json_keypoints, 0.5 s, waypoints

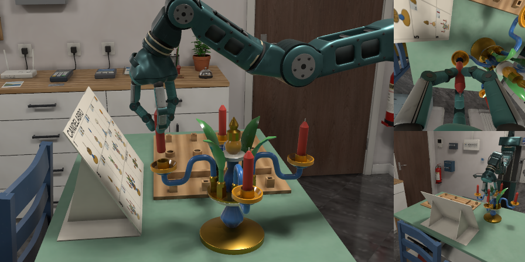R 703 35 278, -5 4 -100, -93 36 6, 12, tips 0 -12 151, 11 7 151, -15 9 151. Base. Camera 751 935 571, -13 -94 -32, -99 15 -1
{"arm": {"points": [709.6, 30.9, 398.2, 718.1, 29.5, 277.4, 688.4, 41.1, 279.4], "thumb": [0.0, -12.0, 151.3], "index": [11.5, 6.6, 151.4], "middle": [-15.2, 8.8, 151.1]}, "base": [0.0, 0.0, 0.000]}

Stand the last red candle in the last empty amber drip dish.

{"arm": {"points": [709.7, 29.9, 389.6, 716.6, 27.8, 268.7, 687.2, 40.7, 271.1], "thumb": [-1.0, 8.0, 140.1], "index": [-18.5, -4.4, 130.4], "middle": [15.8, -8.2, 127.1]}, "base": [-0.1, 0.0, 0.000]}
